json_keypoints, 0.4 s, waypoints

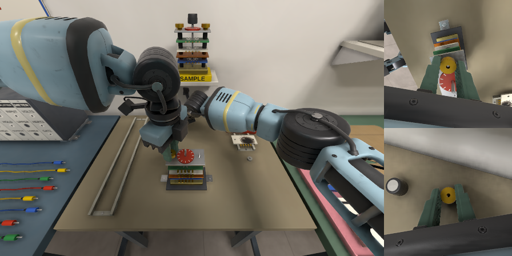R 734 51 20, 55 32 -77, 51 -86 1, 22. L 443 56 145, 0 0 -100, 90 -43 0, 24. Base. Head 0 43. Camera 217 0 442, 73 0 -68, 0 -100 0
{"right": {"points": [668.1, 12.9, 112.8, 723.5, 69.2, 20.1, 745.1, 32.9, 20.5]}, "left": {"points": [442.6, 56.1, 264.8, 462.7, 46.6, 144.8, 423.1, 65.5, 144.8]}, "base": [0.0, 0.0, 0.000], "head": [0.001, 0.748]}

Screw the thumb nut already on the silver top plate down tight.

{"right": {"points": [668.0, 12.4, 112.5, 729.1, 59.8, 20.2, 739.4, 42.6, 20.4]}, "left": {"points": [442.3, 56.5, 264.9, 459.5, 45.9, 145.0, 425.7, 66.7, 144.9]}, "base": [-0.1, 0.4, 0.000], "head": [0.001, 0.747]}
